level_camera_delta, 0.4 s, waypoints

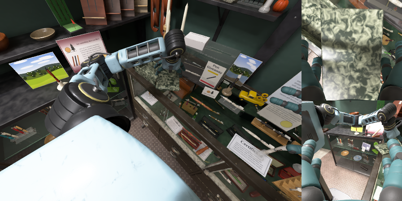R 299 221 116, -93 7 37, 38 8 92, 112, tips 19 -66 131, 19 66 131, -19 66 131, -19 -66 131. L 97 410 486, 6 90 42, 99 0 -14, 112, tips 19 76 126, 19 -76 126, -19 -63 132, -19 63 132. Camera 526, 0 81 59, 100 0 0

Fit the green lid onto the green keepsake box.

R500500500500500500500 L456501545500461500500t500500500i500500500m500514503r500486503
